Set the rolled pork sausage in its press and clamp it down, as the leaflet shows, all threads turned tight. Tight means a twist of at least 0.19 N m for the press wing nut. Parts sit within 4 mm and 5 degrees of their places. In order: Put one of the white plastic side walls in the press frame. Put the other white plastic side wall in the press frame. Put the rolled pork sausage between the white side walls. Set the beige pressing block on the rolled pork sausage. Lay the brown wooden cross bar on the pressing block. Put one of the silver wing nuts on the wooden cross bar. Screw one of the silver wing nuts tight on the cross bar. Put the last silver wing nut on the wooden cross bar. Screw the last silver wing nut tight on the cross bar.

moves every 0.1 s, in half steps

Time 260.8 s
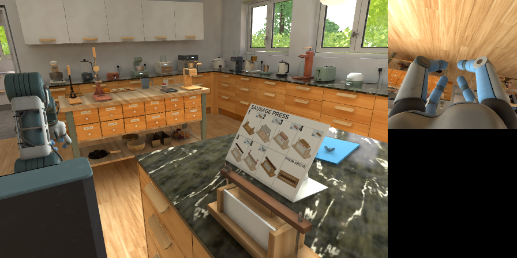C518 R329612540478585548404474502039t500471657i529500658m500529658r472500658e372529447

R420510504504478498500
R444506501502486498500
R474502501502494500500
R492500500
hold
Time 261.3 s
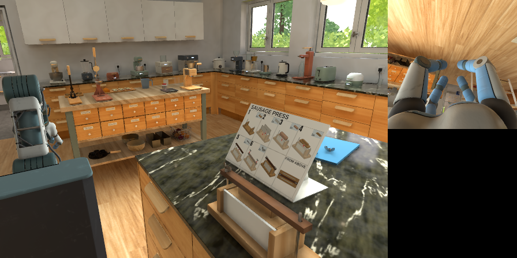C518 R318613541474584547404474493039t500471657i529500658m500529658r472500658e367531451

hold
hold
B502500500
B508500499
B517500498
B526500497
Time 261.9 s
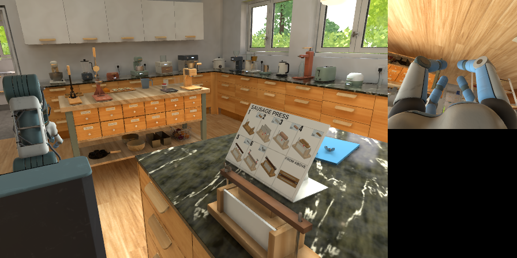C518 R317613544474584548404474493039t500471657i529500658m500529658r472500658e365531454

B534500496
B542500495
B549500495
B555500494
B560500493
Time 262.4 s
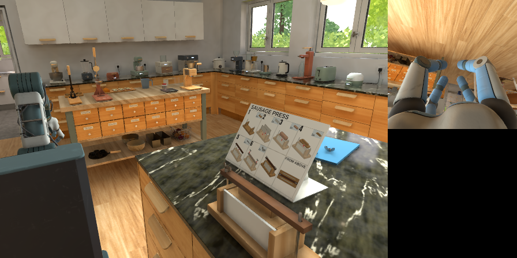C518 R308613566475584548404474495039t500471657i529500658m500529658r472500658e355531475

B564499492
B567499492
B569499494
B570500495
B569500494
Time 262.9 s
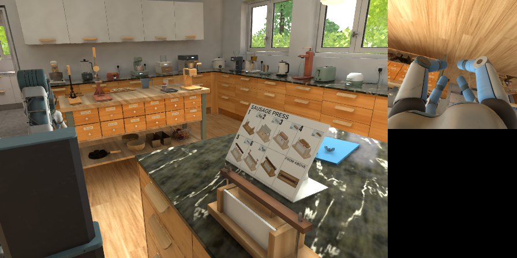C518 R295613601476584549403474497039t500471657i529500658m500529658r472500658e339531509

B567499492
B565499492
B561500495
B555500496
B549500495
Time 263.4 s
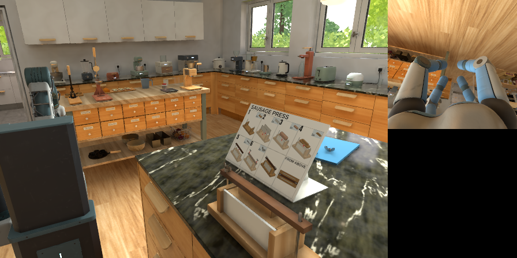C518 R283613633477584549403474500039t500471657i529500658m500529658r472500658e325531540

B542500495
B534500496
B526500497
B517500498
B508500499
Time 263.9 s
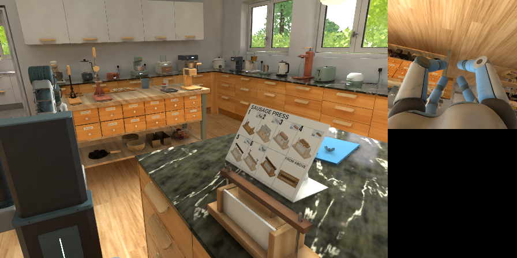C518 R278613650478584549403474501039t500471657i529500658m500529658r472500658e319531556

B503500499
B503500498
B507500495
B511500492
B514500489
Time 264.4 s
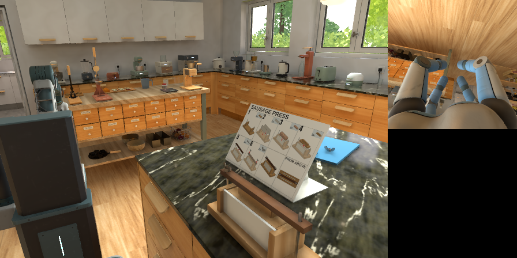C518 R279613654479584550403474502039t500471657i529500658m500529658r472500658e318531560

B517500487
B520500485
B524499483
B528499480
B531499479
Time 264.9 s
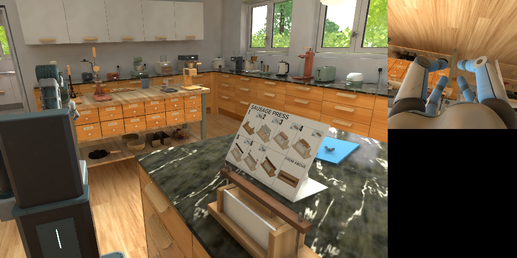C518 R285613669482584551404474508039t500471657i529500658m500529658r472500658e319531573

B534499478
R502500500 B537499475
B539499473
B542499471
B546499468
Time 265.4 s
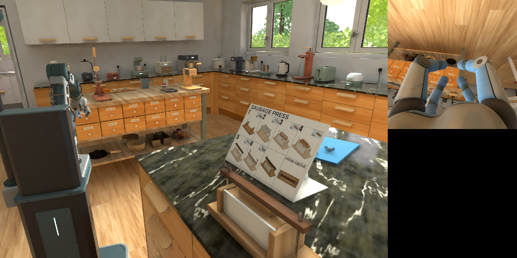C518 R296613694487584553405474518039t500471657i529500658m500529658r472500658e320531595

B549498466
B551498464
B553498463
B555498462
B558498460
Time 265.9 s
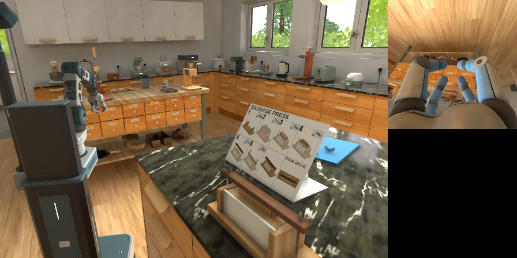C518 R316613727494584554408474531039t500471657i529500658m500529658r472500658e326531626

R502500502 B560497459
B562497456
B564497456
B566497456
B568497454
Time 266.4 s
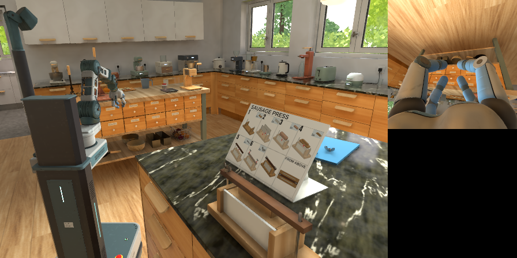C518 R346613763504584554415474546039t500471657i529500658m500529658r472500658e338531661

B569497452
B571497451
B572496450
B573496449
B573496450
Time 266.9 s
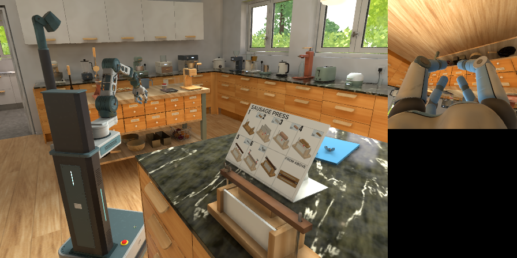C518 R386613797514584552425474561039t500471657i529500658m500529658r472500658e359531698

B574496450
B575496449
B576496449
B576496448
B576496447
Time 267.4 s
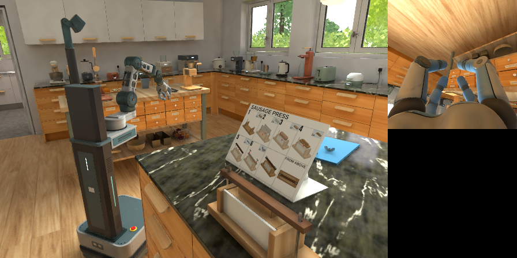C518 R434613823524584548439474575039t500471657i529500658m500529658r472500658e388531732

B576496448
B576496448
B575496448
B575496448
B574496449
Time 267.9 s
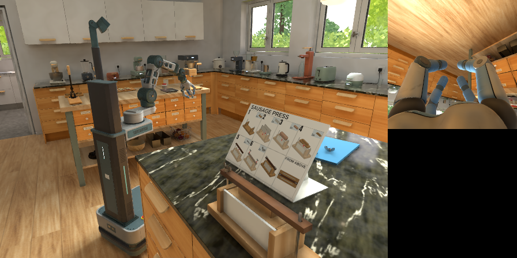C518 R488613840533584543455474586039t500471657i529500658m500529658r472500658e424531760

B574496450
R500500498 B573496451
B571496452
B570497453
B569497455
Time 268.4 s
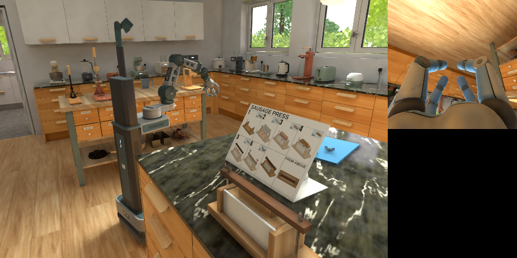C518 R541613844541584535473474593039t500471657i529500658m500529658r472500658e463531779

B568497455
B566497455
B564497458
B562497459
B560498461
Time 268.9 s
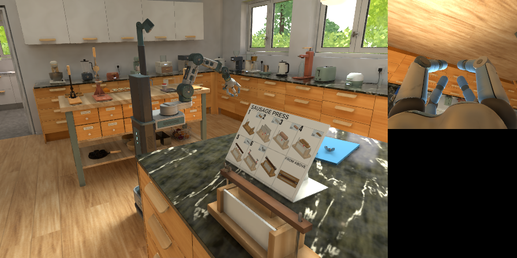C518 R590613840546584528490474596039t500471657i529500658m500529658r472500658e501531789

R500500500 B558498462
B555498463
B553498464
B551498467
B548499469
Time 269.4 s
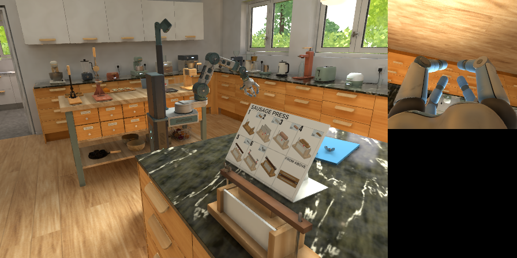C518 R629613830550584520504474597039t500471657i529500658m500529658r472500658e534531792

B545499471
B543499472
B540499473
R500500500 B537499475
B534499477
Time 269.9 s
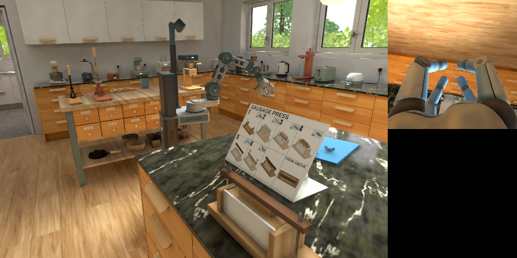C518 R658613819552584515515474596039t500471657i529500658m500529658r472500658e559531792

B531499480
B527500483
R498500502 B524500485
B521500486
B518500487
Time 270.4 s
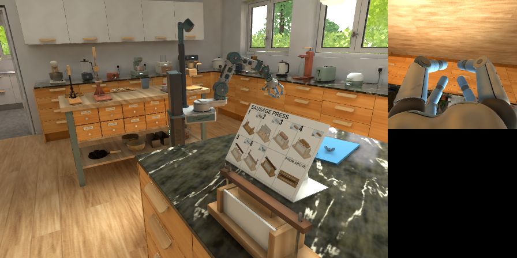C518 R675613811553584511521474594039t500471657i529500658m500529658r472500658e575531791

B514500490
B511500492
B507500493
B504500495
B502500496
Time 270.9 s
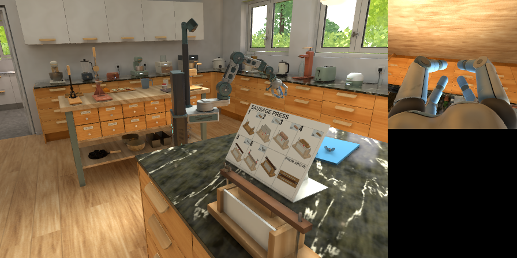C518 R681613808553584510523474594039t500471657i529500658m500529658r472500658e580531790

R500498500 B503500492
B506500483
B510500474
R502502496 B513500467
B517499461
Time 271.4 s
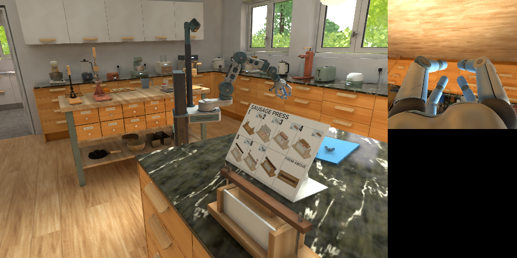C518 R687613795554584506530474592039t500471657i529500658m500529658r472500658e586531785

R500500498 B520499453
B523499448
R500500498 B525499442
B527498436
B530498430
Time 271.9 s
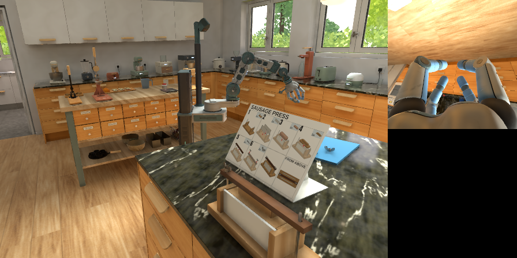C518 R701613756554584494549474583039t500471657i529500658m500529658r472500658e600531767

B532498427
B533498423
B533497420
R498500496 B534497418
B534497419
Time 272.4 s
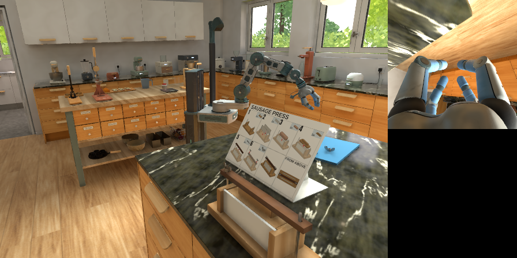C518 R706613697550584479571474565039t500471657i529500658m500529658r472500658e612531738

R500500500 B534497420
B534497421
B533497423
B532497426
B530498430
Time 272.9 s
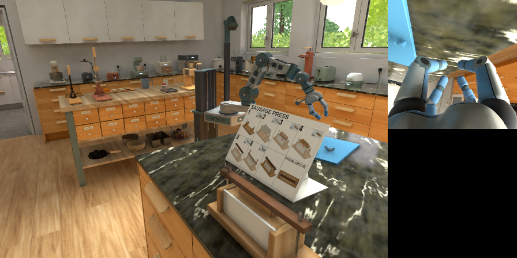C518 R693613640541584465588474541039t500471657i529500658m500529658r472500658e616531707

B528498435
B525498440
B523498445
R500498502 B520498452
B517498459
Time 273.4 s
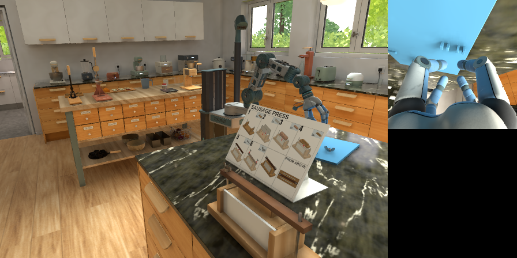C518 R673613601532584457594474520039t500471657i529500658m500529658r472500658e613531684

B514499467
R502500502 B511499475
R502500502 B507499483
R502498502 B503499490
R502498504
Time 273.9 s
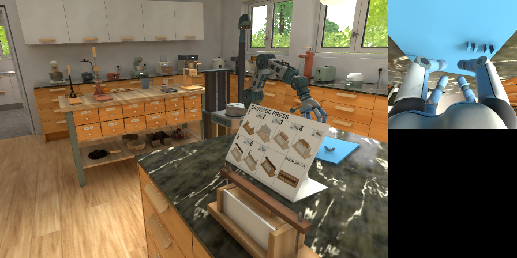C518 R664613589529584454596474513039t500471657i529500658m500529658r472500658e610531676

hold
hold
B500500500
B505500498
B519500491
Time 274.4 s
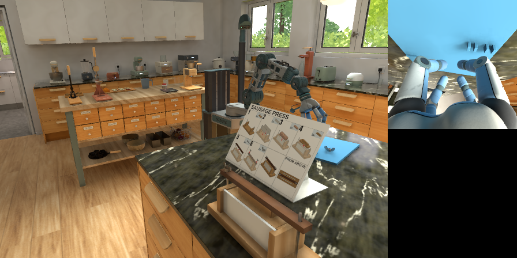C518 R664613588529584454596474512039t500471657i529500658m500529658r472500658e611531675

B534500484
B541500484
B539500485
B528500489
B513500497
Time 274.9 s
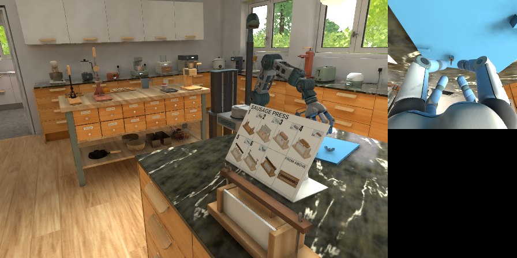C518 R662613565525584452596474505039t500471657i529500658m500529658r472500658e615531656

hold
hold
hold
R500502496 B500500500
R502504494504500502500
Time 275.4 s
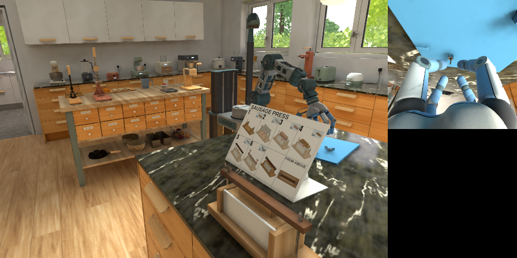C518 R663613565525584452596474506039t500471657i529500658m500529658r472500658e616531656

R505508488510500506500t500504500i495500500m500495500r505500500
R507516478520500511500
R507520472525500513500t500504500
R507522468529500515500t500503499i495500498m500494498r505500498
R509522470529500515500t500499500i499500499m500498499r501500499
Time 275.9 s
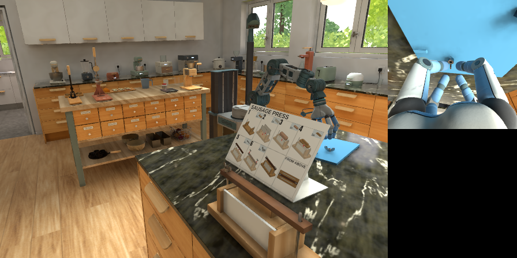C518 R665617560517593469599483502029t500476657i523500657m500524657r477500657e622539643

R511524472529500515500t500501500i501500500m500501500r499500500
R509526472527502515500i501500501m500502501
R505530476522502511500i501500501
R505534484514500507500
R502534492506500504500
